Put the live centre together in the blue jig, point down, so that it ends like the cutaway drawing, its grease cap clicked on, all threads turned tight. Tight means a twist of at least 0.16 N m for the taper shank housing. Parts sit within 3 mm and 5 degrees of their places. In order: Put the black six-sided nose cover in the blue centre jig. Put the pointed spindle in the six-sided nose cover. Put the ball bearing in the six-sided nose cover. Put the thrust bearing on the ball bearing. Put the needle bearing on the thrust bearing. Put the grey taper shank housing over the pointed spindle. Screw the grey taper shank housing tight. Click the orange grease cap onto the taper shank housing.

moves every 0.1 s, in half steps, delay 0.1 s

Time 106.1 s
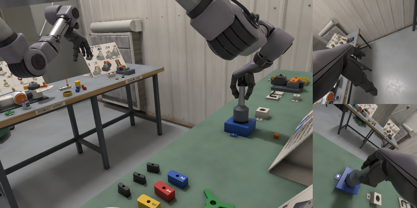C521 R574578455500600500433500574019t515529625i522564626m505563626r489540566l473538559e540514381 L406541534500600500471500404096t515512623i526395624m505394625r484394622l460398603e391530440

Rt502522492i499489496m500491495r500500497l500500498
Rt503527489i499486495m500489493
R500500500500510500500t503525490m500488494r500500497l500500497
R500500500500546498500t503525490i499485495m500487494r500500497
R500500500500584498500t503526490l500500498
R498500500502602500500r500500497l500500498
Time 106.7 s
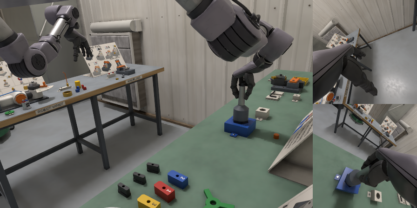C521 R574578455501600499450501587016t515532624i522563625m505562625r489540562l473538556e539515371 L406541534500600500471500404096t515512623i526395624m505394625r484394622l460398603e391530440

R500500500502608500500t504530487i499483494m500485493r500501497l500500498
R499500502502606500500t505533485i499482493m500483492l500501498
R499500502502606500500t506535483i498481492m500482491r500501497l500501498
R499500504501608498500i498481493r500501498l500501498
R501500504500608498500
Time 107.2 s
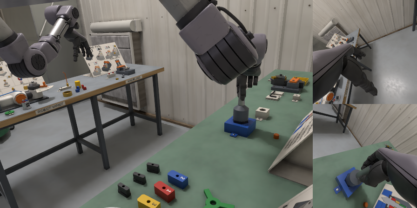C521 R574578455499600500534501594016t514532624i522563625m505562625r488541558l473538553e529523360 L406541534500600500471500404096t515512623i526395624m505394625r484394622l460398603e391530440

R501500504500608498500r500501499l500501499
R501500504500606498500
R501500504500610498500
R503500505500610498500
R503500505498610499500
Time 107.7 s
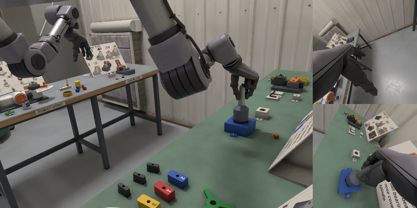C521 R574578455500600501596500527015t514532624i522563625m505562625r488543556l472539551e511533376 L406541534500600500471500404096t515512623i526395624m505394625r484394622l460398603e391530440

R501500504498606500500
R501500504498606500500
R503500503498608500500
R503500503498608500500
R502500501500606500500
